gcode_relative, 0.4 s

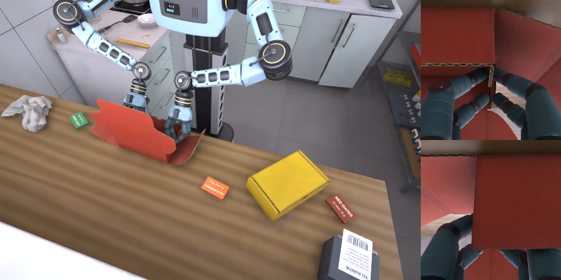R 467 -100 50, 72 1 -69, 0 100 1, 0, tips 18 -4 130, 19 9 130, -19 5 130, -19 -4 129. L 468 110 61, 59 0 -81, 0 100 0, 2, tips 18 7 130, 19 -11 130, -19 -10 130, -19 10 130. Base. Camera 911 418 730, -58 -22 -79, -37 93 1

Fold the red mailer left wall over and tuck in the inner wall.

T1 G91 G1 X0.0 Y0.0 Z0.0 A0.0 B0.0 C0.0 S0.4
T1 M100 (thumb) -0.4 3.1 -2.5
T1 M100 (index) 0.0 -4.4 -4.3
T1 M100 (middle) 0.0 -4.1 -3.9
T1 M100 (ring) -1.0 3.9 -3.1
T2 G91 G1 X0.0 Y0.0 Z0.0 A0.0 B0.0 C0.0 S45.7
T2 M100 (thumb) -0.1 22.0 -0.1
T2 M100 (index) 0.0 -17.4 1.1
T2 M100 (middle) 0.0 -18.4 1.0
T2 M100 (ring) 0.0 19.2 1.0
